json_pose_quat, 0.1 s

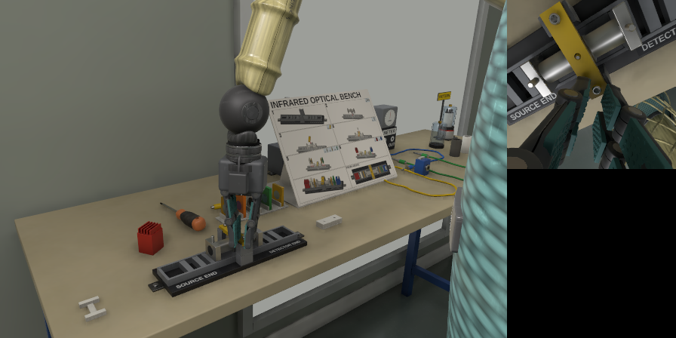R 535 -294 80, -2 7 -100, -96 -28 0, 15. Camera 213 299 433, 43 -85 -32, -89 -45 0
{"arm": {"position": [0.535, -0.294, 0.080], "rotation": [0.023, -0.799, 0.601, 0.027], "gripper": 0.015}}

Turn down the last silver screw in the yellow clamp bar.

{"arm": {"position": [0.530, -0.297, 0.079], "rotation": [0.014, -0.895, 0.445, 0.033]}}
